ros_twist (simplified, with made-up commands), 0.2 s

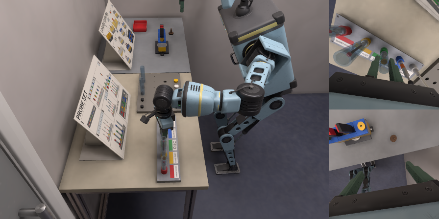R 380 -441 217, 0 0 -100, 0 -100 0, 110. L 510 524 83, 0 0 -100, 31 -95 0, 24. Base. Camera 516 1237 935, -1 -71 -70, -100 2 0

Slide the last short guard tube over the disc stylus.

right_twist: {linear: {x: 0.000, y: 0.000, z: 0.000}, angular: {x: 0.00, y: 0.00, z: 0.00}}
right_gripper: {position: 0.110}
left_twist: {linear: {x: 0.005, y: -0.001, z: -0.012}, angular: {x: 0.00, y: 0.00, z: 0.00}}
left_gripper: {position: 0.000}
cmd_vel: {linear: {x: 0.000, y: 0.000}, angular: {z: 0.00}}
